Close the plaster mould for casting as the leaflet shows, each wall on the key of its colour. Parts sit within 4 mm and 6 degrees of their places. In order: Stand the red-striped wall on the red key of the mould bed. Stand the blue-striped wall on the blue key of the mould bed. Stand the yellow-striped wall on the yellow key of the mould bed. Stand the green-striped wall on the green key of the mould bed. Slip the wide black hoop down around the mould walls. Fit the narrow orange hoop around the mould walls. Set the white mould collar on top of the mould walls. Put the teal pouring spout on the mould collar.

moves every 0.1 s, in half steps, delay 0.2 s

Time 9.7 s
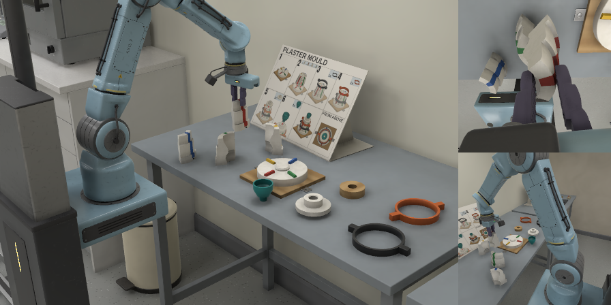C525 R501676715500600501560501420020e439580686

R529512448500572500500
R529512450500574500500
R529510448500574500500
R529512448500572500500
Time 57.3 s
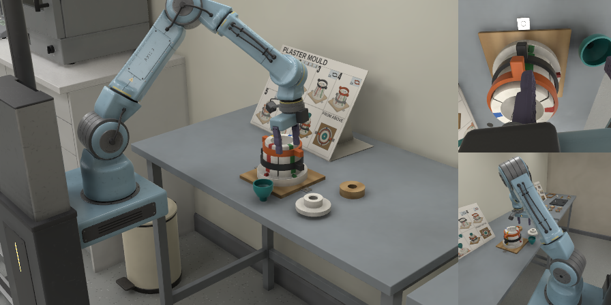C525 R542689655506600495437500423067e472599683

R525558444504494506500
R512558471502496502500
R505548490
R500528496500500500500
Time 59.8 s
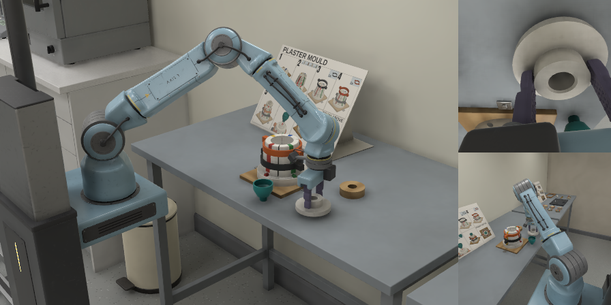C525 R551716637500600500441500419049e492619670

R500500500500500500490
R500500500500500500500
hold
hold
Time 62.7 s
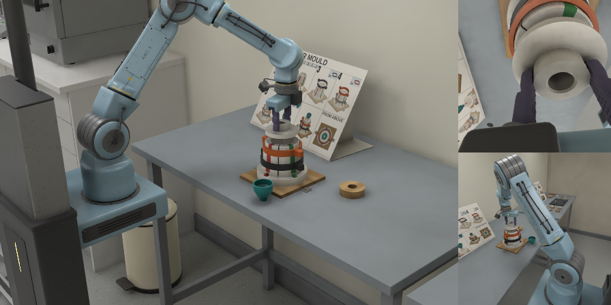C525 R534682687501600500441500419049e461594694

R500516498
R500512500
R500512500
hold
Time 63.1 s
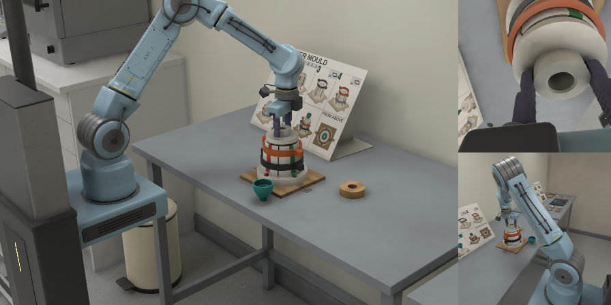C525 R534686686501600500441500419049e463596695

hold
hold
R500500500500500500512
hold
hold
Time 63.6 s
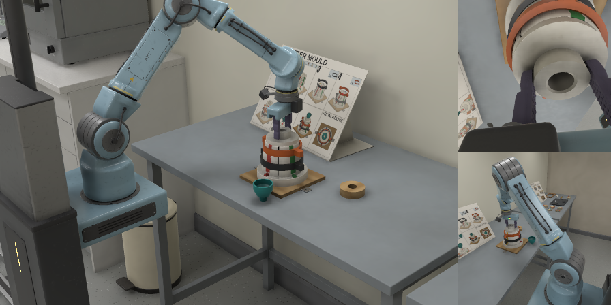C525 R534687686500600500441500419049e463596695

hold
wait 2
R500494502
R502482504
R502458504500500500511
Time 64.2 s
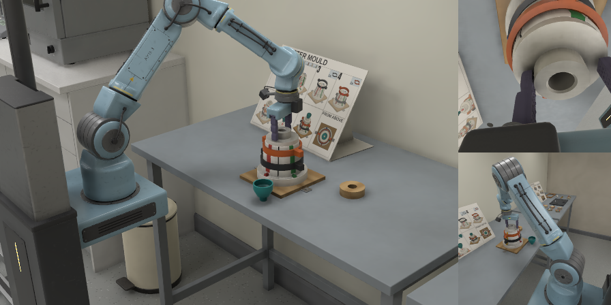C525 R534687686500600500441500419061e463596695

R498434498500498498500
R481440477496492492500
R455472447487486483500
R439508428482482475500
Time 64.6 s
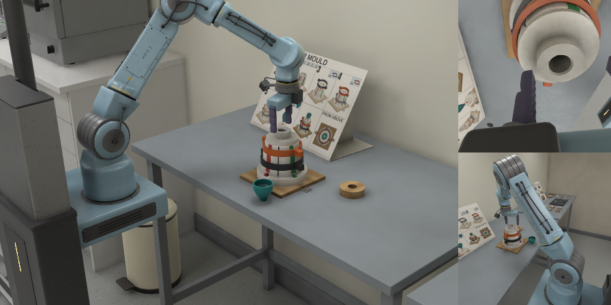C525 R534676686502600500442501418072e457591693

R435536426484480473500e438462478
R442554431484482473500e457476481
R446560437486482473500e472482476
R452558445489484477500e492488468
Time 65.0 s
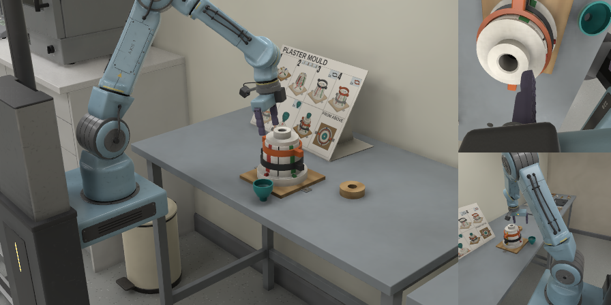C525 R522680671521597490454501411072e445583687

R465566456491490483500
R478572473493494488500
R487560487
R494538494
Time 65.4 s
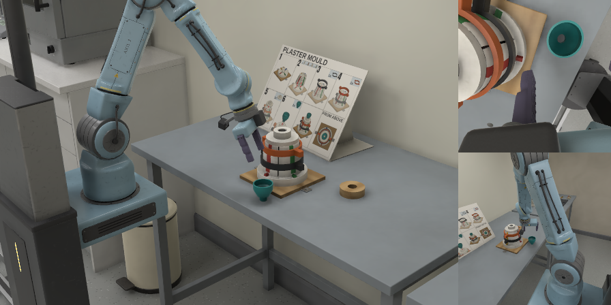C525 R513693661537592486464501407072e448582680

R498520498
R500506500
hold
hold
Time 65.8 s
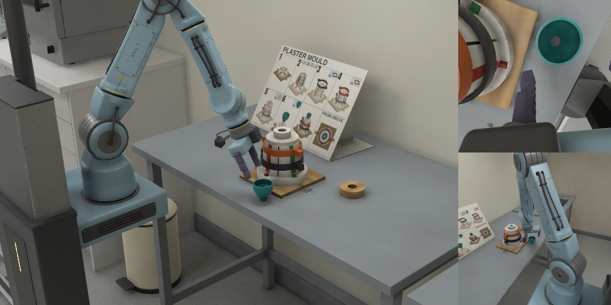C525 R512701660538591486464500407072e453584678

R510506497
R520516493
R527528490500498500500
R527536490
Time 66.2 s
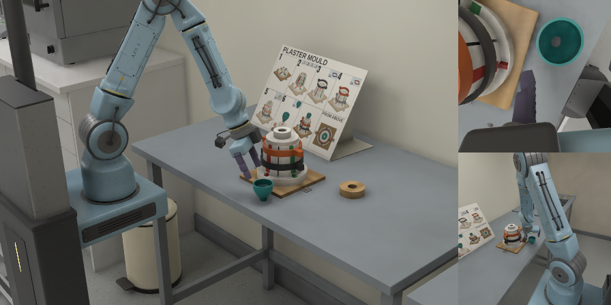C525 R513702659538591486464500407072e455585677

R522538493
R512536495
R504526494
R499516490
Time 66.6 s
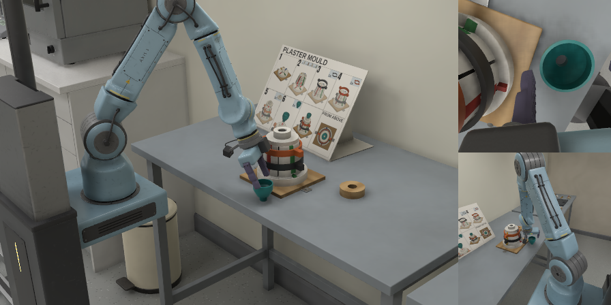C525 R518709658538591486465500406072e464590674

R498506492
hold
hold
R500500500500500500460
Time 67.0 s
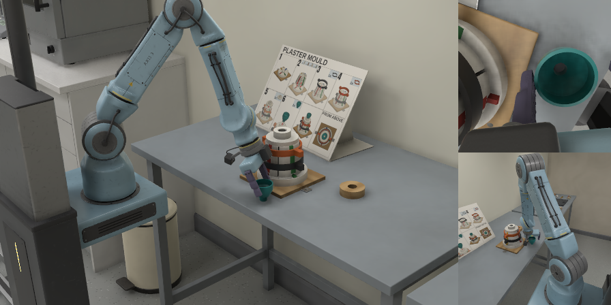C525 R518712656538591486465500406072e466591672

R500500500500500500460
R500500500500500500460
R500500500500500500460
R500500500500500500490
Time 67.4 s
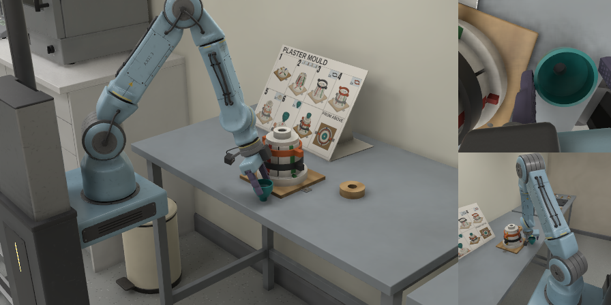C525 R518712656538591486465500406055e466591672

R500500500500500500490
R500500500500500500490
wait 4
R500484500
R500462500
R500434502
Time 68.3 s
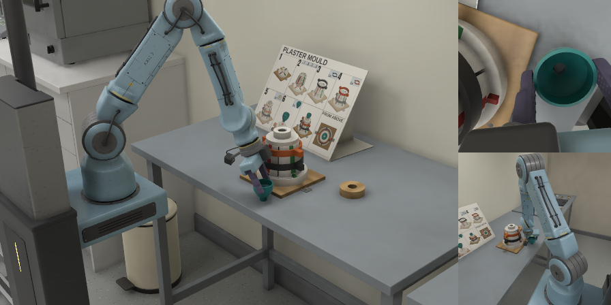C525 R518711656538591486465500406055e465591672

R502414508
R509402517
R514400527e424468529
R523402543e433476524
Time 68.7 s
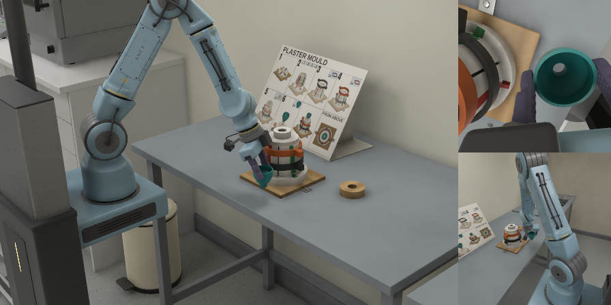C525 R519696657538591486465501406055e451583678

R532404556e448486529
R541414580e466496538
R546428589498502500500e487504541
R546450587e503512542
